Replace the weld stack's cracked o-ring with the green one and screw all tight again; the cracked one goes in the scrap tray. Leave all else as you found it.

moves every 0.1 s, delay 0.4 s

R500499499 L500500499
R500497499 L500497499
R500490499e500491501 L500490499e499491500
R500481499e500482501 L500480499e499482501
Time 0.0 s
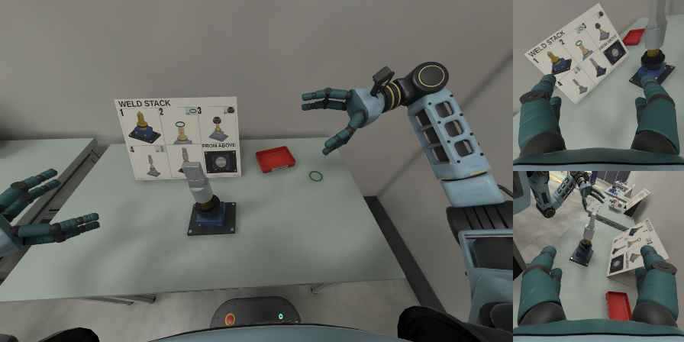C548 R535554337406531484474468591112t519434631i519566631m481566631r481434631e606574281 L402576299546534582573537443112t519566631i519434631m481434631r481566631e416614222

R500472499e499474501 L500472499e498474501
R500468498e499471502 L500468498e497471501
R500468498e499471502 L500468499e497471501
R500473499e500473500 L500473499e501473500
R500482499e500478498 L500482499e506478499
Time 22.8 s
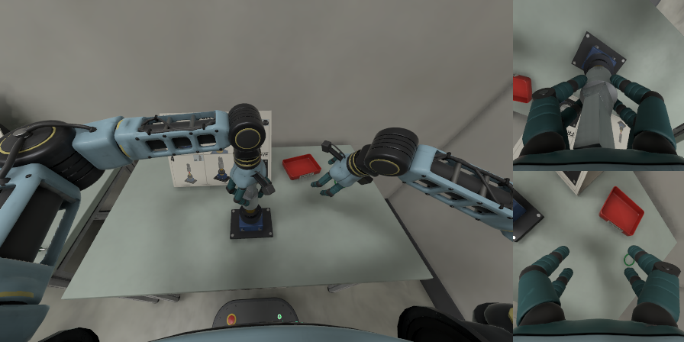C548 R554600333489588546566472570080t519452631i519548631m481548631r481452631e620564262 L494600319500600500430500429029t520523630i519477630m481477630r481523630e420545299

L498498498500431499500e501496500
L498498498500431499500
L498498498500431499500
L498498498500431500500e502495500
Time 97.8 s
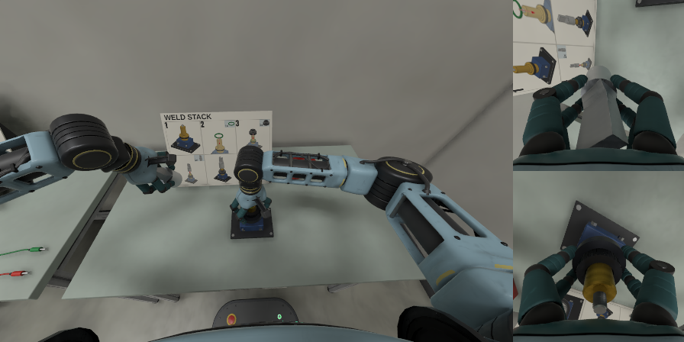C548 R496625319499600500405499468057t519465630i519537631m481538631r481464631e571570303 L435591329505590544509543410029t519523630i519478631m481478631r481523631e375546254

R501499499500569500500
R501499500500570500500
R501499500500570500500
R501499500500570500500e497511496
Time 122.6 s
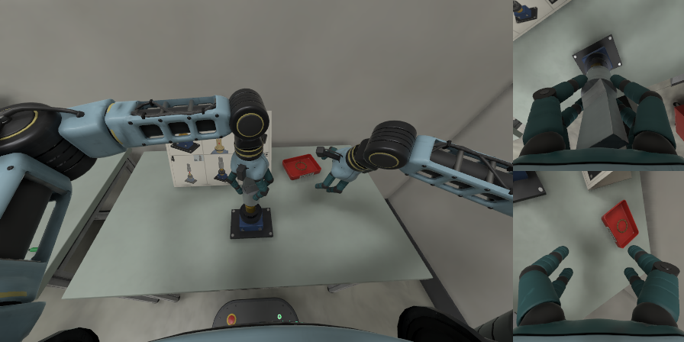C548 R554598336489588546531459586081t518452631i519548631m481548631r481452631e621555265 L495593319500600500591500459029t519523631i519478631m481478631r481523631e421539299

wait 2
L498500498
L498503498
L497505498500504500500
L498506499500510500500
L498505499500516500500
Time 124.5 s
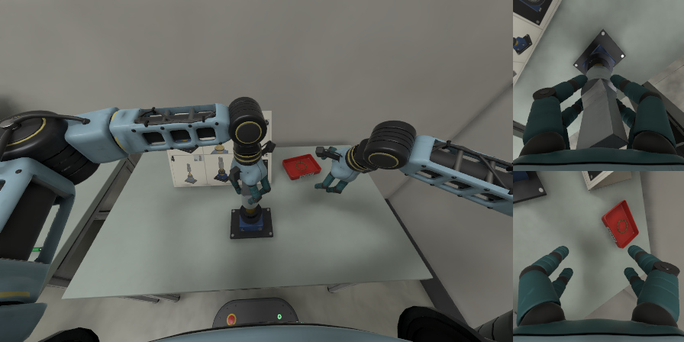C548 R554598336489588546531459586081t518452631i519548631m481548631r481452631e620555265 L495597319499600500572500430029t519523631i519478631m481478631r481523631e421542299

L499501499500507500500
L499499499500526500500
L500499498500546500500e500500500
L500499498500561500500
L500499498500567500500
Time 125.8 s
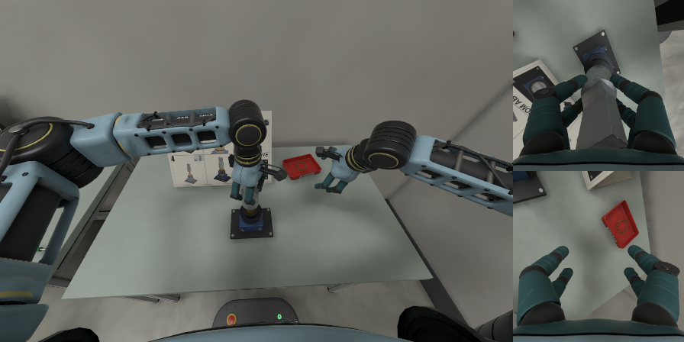C548 R554598336489588546531459586081t518452631i519548631m481548631r481452631e621555265 L495598319500600500442500419029t519523631i519478631m481478631r481523631e421545299

L499499498501570500500e500501500
L499499498501570500500
L499499498500570500500
L499499498500570500500
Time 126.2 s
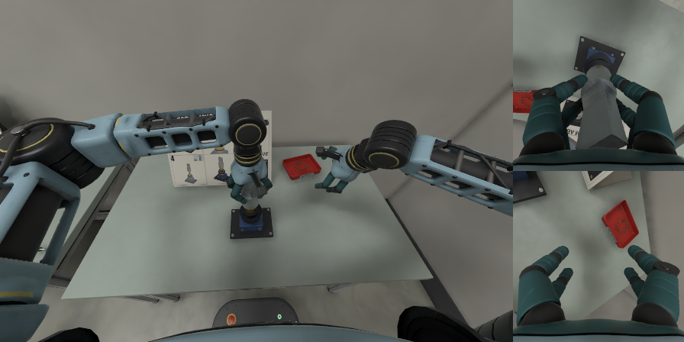C548 R554598336489588546531459586081t518452631i519548631m481548631r481452631e620555265 L495598319500600500401500485029t519523631i519478631m481478631r481523631e421545299

L499499498500570500500e499502500
L499499498500570500500
L499499498500569500500
L499499498500569500500
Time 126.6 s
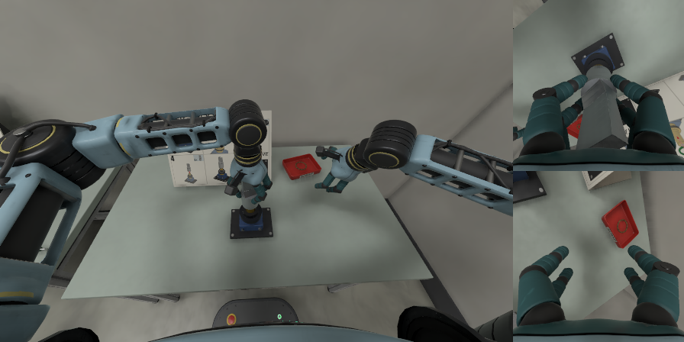C548 R554598336489588546531459586081t518452631i519548631m481548631r481452631e620555265 L495598319500600500421500561029t519523631i519478631m481478631r481523631e421546299

L498499498500569500500e500501500
L498499498500570500500
L498499499500570500500
L499499499500566500500
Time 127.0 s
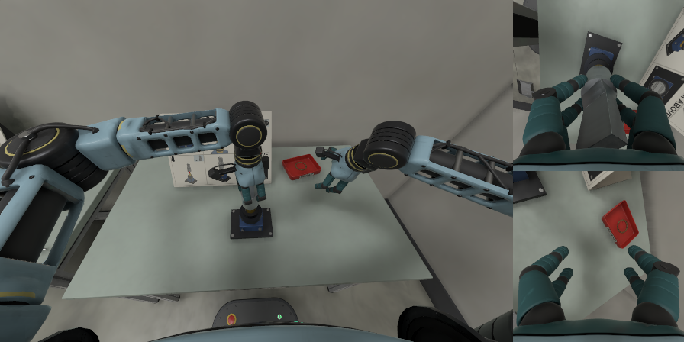C548 R554598336489588546531459586081t518452631i519548631m481548631r481452631e621555265 L495599319499600500488500599029t519523631i519478631m481478631r481523631e421547299

L499499499500548500500
hold
hold
hold
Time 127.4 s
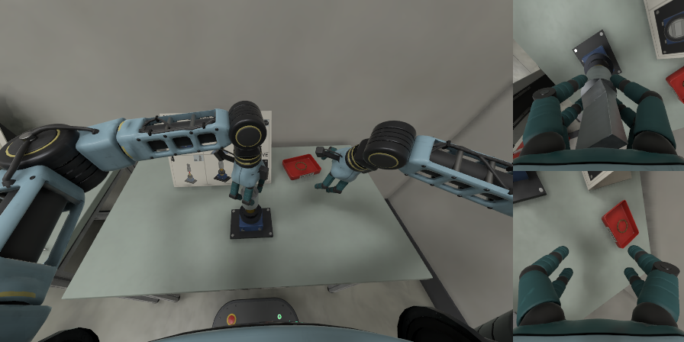C548 R554598336489588546531459586081t518452631i519548631m481548631r481452631e620555265 L495599319499600500563500578029t519523631i519478631m481478631r481523631e421548300

hold
hold
L499500499500499500500t500487496i500523491m500521492r500476490
L499500499500497500500t501500500i500499500m500501500r500501500e500498500
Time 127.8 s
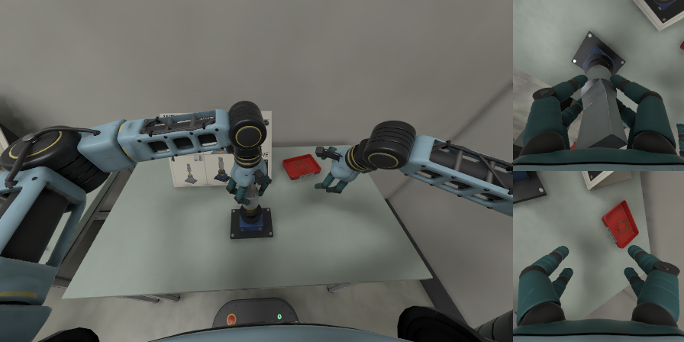C548 R554598336489588546531459586081t518452631i519548631m481548631r481452631e621555265 L495599319500600500579500562029t519523631i519478631m481478631r481523631e421548300

L499500499500494500500t500502500i500498500m500498500r500502500e500498500
L499500499500488500500t499504500i500496500m500496500r500504500
L499500499500470500500t499509500i500491500m500490500r500509500
L499500499500450500500t499510500i500490500m500489500r500510500e501498500
L499500499500434500500t499507500i500493500m500492500r500507500
L499500498500428499500t500502500i500497500m500497500r500503500
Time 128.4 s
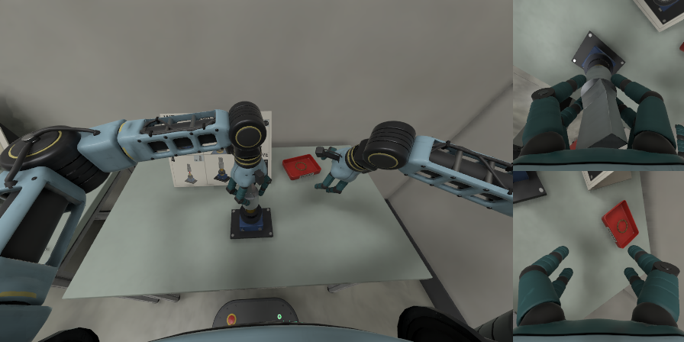C548 R554598336489588546531459586081t518452631i519548631m481548631r481452631e620555265 L495599319500600500576500565034t520525631i519475631m481475631r481526631e421548300

L499500498500426499500e500499500
L499500499500426500500
L499500499500426500500
L499500499500426500500e501496500
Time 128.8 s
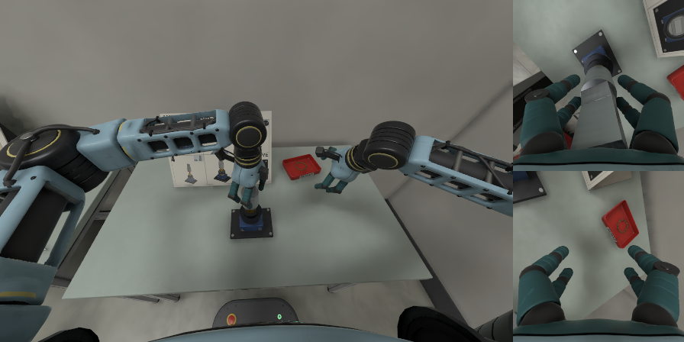C548 R554598336489588546531459586081t518452631i519548631m481548631r481452631e620555265 L495599319499600500530500595053t518535631i519466631m481466631r481534631e421547300

L499500499500425500500
L499499499500425500500
L499499499500425500500
L499499499500426499500e501496500
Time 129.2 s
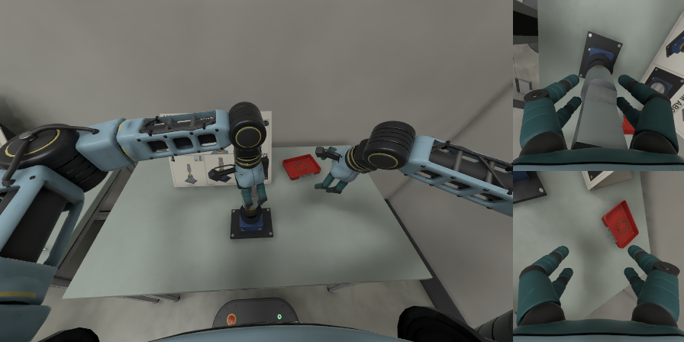C548 R554598336489588546531459586081t518452631i519548631m481548631r481452631e621555265 L495599319500600500448500585052t519534631i519466631m481466631r481534631e421547300

L499500499500426499500
L499500499501426500500
L499500498500426500500
L499500499500426500500e501497500
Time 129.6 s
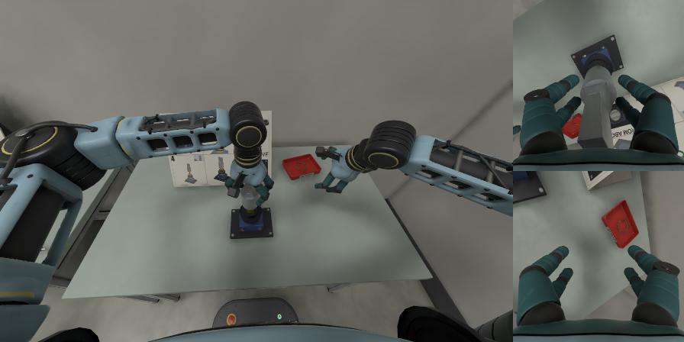C548 R554598336489588546531459586081t518452631i519548631m481548631r481452631e620555265 L495599319499600500401499516052t519534631i519466631m481466631r481534631e421546300

L499500499500426499500
L498500499501426500500
L499499499501425500500
L499499499501425500500e501496500
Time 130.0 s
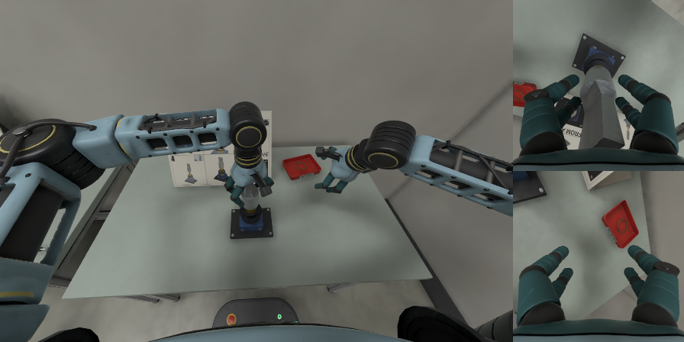C548 R554598336489588546531459586081t518452631i519548631m481548631r481452631e620555265 L495599319499600500423500436052t519534631i519466631m481466631r481534631e421545300

L499499499500426499500
L499500499500430499500
L499500498500450500500
L499500498500472500500
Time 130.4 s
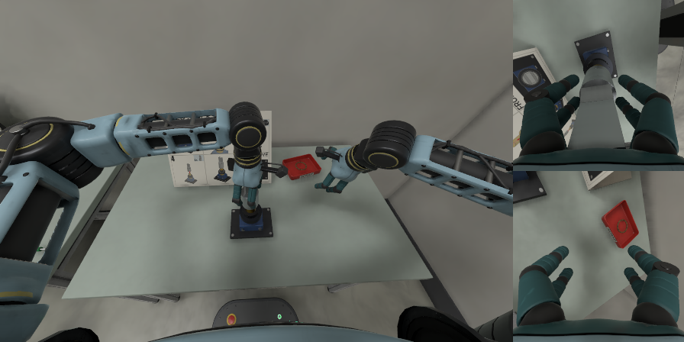C548 R554598336489588546531459586081t518452631i519548631m481548631r481452631e621555265 L495599319499600500498500400052t519534631i519466631m481466631r481534631e421544299

hold
hold
hold
hold
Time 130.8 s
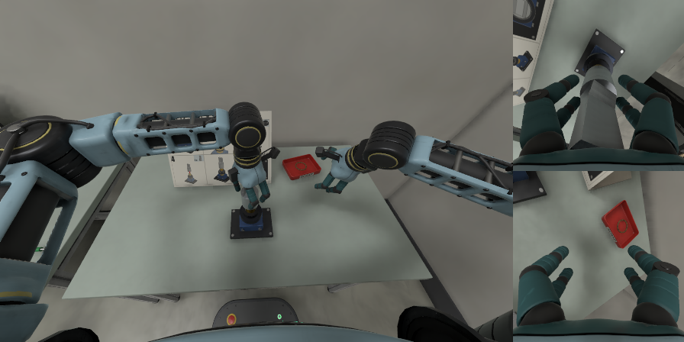C548 R554598336489588546531459586081t518452631i519548631m481548631r481452631e621555265 L495599319500600500565500424052t519534631i519466631m481466631r481534631e421544299

L499499500500502500500t500488500i500512500m500512500r500488500
L500499500500504500500
L500500500500507500500t500488500i500512500m500512500r500488500
L500500499500511500500t500498499i500504499m500504499r500496499e501497500
L499500499500528500500t500489496i500518494m500518494r500483494
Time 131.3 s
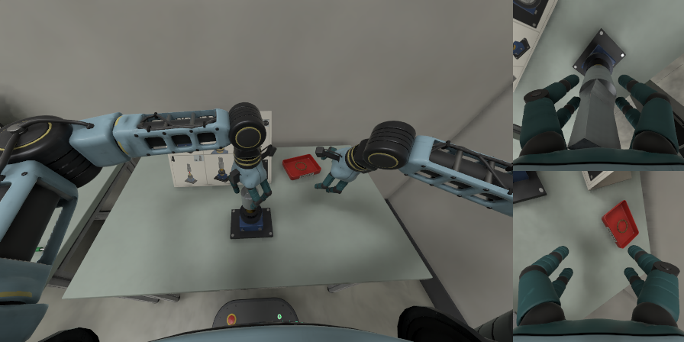C548 R554598336489588546531459586081t518452631i519548631m481548631r481452631e621555265 L495599319500600500568500427051t519534631i519466631m481466631r481534631e421544299

L499500499500546500500t500482493i500529488m500529488r500472488
L499500499500560500500t500482493i500529488m500529488r500472488
L499499499500565500500t499480492i500532485m500531485r500469486
L499499499500567500500t499478490i500535482m500535482r500465482e500501500
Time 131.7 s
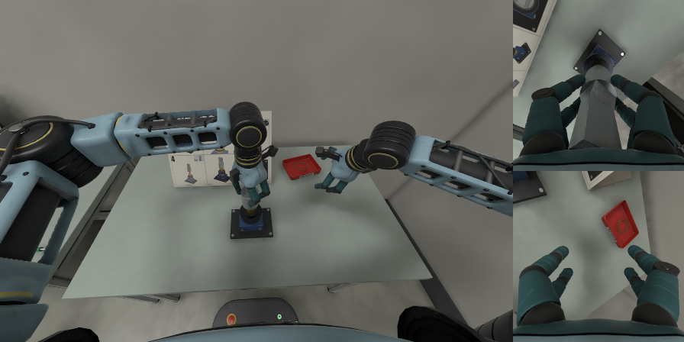C548 R554598336489588546531459586081t518452631i519548631m481548631r481452631e621555265 L495599319500600500561500421033t519524631i519475631m481475631r481525631e421543299

L499499499500568499500t499475489i500538479m500538479r500462479
L499499499500568499500
L499499499500568500500r500463480
L500499499500568500500i500538479e502503501
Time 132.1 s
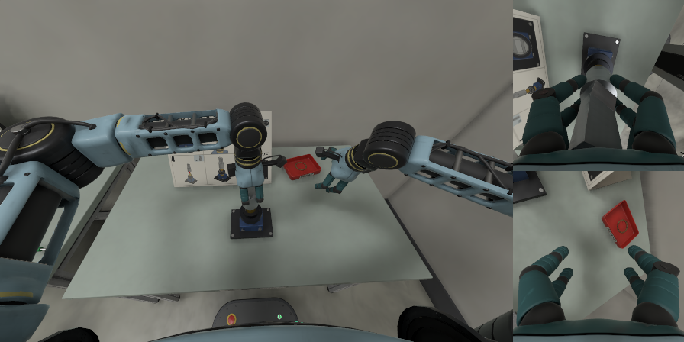C548 R554598336489588546531459586081t518452631i519548631m481548631r481452631e621555265 L495600319499600500500500400029t519522630i519477630m481477630r481523630e421545299

L500499499500568500500
L499499499499568500500
L499499499500568500500
L499499499500568500500e501499500
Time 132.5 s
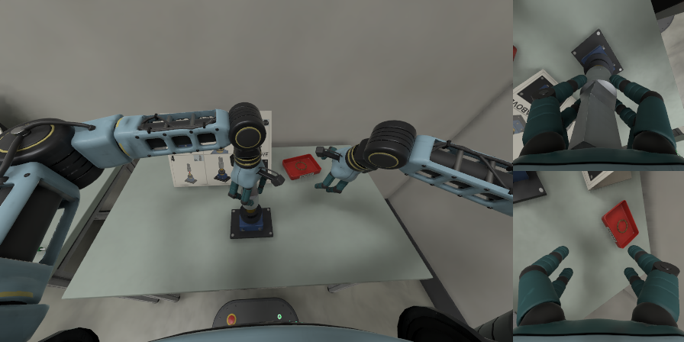C548 R554598336489588546531459586081t518452631i519548631m481548631r481452631e621555265 L495599319500600500429500429029t519522630i519477630m481477630r481523630e421545299

L499499499500568500500
L499499499500568501500
L500499499500568501500
L499499499500567500500
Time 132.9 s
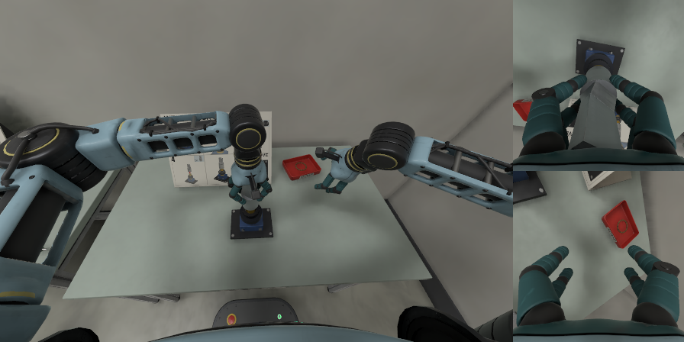C548 R554599336489588546531459586081t518452631i519548631m481548631r481452631e621555265 L495600319500600500400500499029t519522630i519477630m481477630r481523630e420547299

L499499499500567500500e500500500
L499499499500568500500
L499499499500568501500
L499499499500568500500
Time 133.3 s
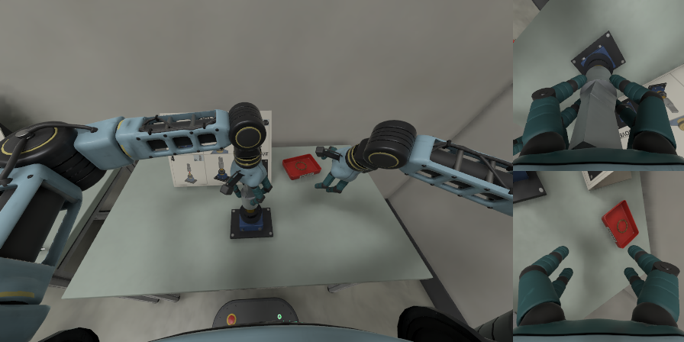C548 R554598336489588546531459586081t518452631i519548631m481548631r481452631e621555265 L495599319500600500429500570029t519522630i519477630m481477630r481523630e421547300

L499499499500568500500
L499499499500568500500e500499500
L499499499501564500500
L499499499501546500500
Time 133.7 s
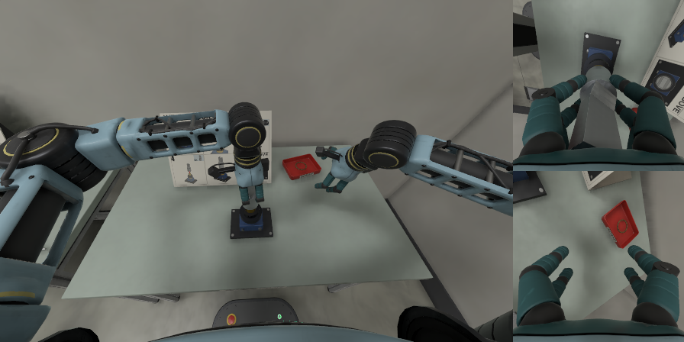C548 R554598336489588546531459586081t518452631i519548631m481548631r481452631e620555265 L495600319500600500498500600029t519522630i519477630m481477630r481523630e421547300

L499499499501525500500
hold
Lt499481493i501531485m501531485r501470486
Lt499484495i501528488m501527489r501473489
